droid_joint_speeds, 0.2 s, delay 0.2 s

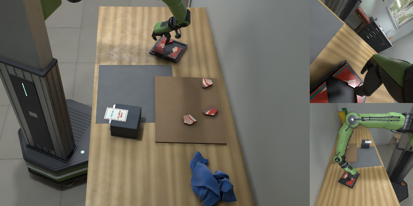R joints -62 110 79 52 19, 367 -462 49, 27 2 -96, -10 99 -1, 27, tips 15 18 125, 15 77 126, 6 44 69, -10 41 61. Torso joints 719. Base. Camera -973 -904 1231, 61 20 -77, 38 -92 6

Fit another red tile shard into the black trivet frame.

[-0.01, 0.00, 0.00, 0.00, 0.00, 0.72, 0.000, 0.000, 0.000, 0.000, 0.000, 0.000, 0.000, -0.001, 0.005, 0.000, 0.000, 0.005, 0.095, 0.000, 0.000, 0.00]
